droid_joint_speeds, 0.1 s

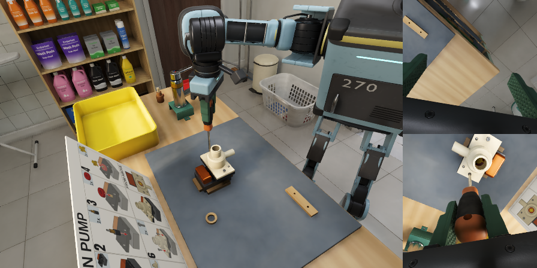R joints 129 64 -86 103 97 -105 119, 477 -376 241, 1 -4 -100, 98 18 0, 32. L joints 152 30 -93 101 124 -99 73, 417 112 359, 0 0 -100, 0 100 0, 110. Torso joints 412. Base. Camera 909 -84 620, -60 -45 -66, -54 84 -8

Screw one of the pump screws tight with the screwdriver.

[0.00, 0.01, 0.02, 0.02, 0.00, 0.00, -0.19, 0.80, 0.00, 0.00, 0.00, 0.01, 0.00, 0.00, 0.01, 0.00, 0.001, 0.000, 0.000, 0.00]
